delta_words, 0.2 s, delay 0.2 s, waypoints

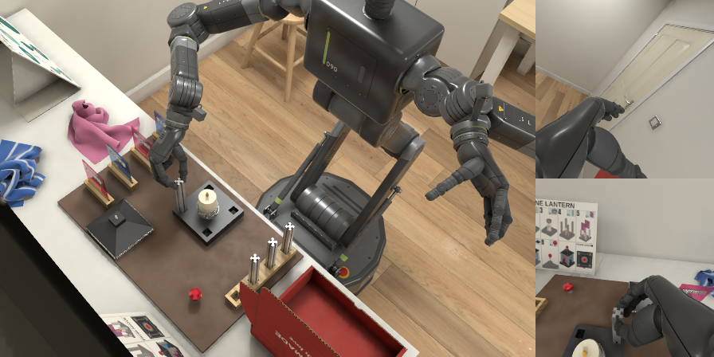R -161 1242 793, 30 84 -45, -82 -1 -57, 12, tips 14 31 124, 23 58 125, 7 58 125, -10 42 56, -21 39 55. L 370 832 482, -60 19 -77, -79 -4 61, 96, tips 15 12 123, 21 -106 124, 4 -106 125, -13 -107 122, -28 -104 102. Base. Camera 2205, 5 84 55, 100 -5 0

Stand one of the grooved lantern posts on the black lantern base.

R down 13 near 1 tipaway 0 close 11t502514496i499492498m500495498r500500500l501500500 L right 0 tipaway 0 B500500500
